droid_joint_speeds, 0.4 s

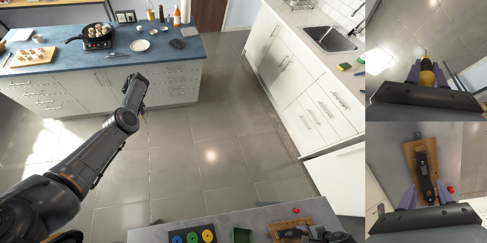R joints 8 7 42 76 -6 -86 17, 378 -542 97, 0 1 -100, 80 59 0, 50. L joints 57 10 52 29 75 -51 52, 542 512 193, -2 -2 -100, -30 -95 2, 30. Torso joints 696. Base. Camera 218 31 962, 44 23 -87, 48 -88 0

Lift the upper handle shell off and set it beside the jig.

[0.01, 0.02, 0.00, -0.09, 0.00, 0.07, -0.01, 0.47, 0.00, 0.00, 0.00, 0.00, 0.00, 0.00, 0.00, 1.00, 0.000, 0.000, 0.000, 0.000]
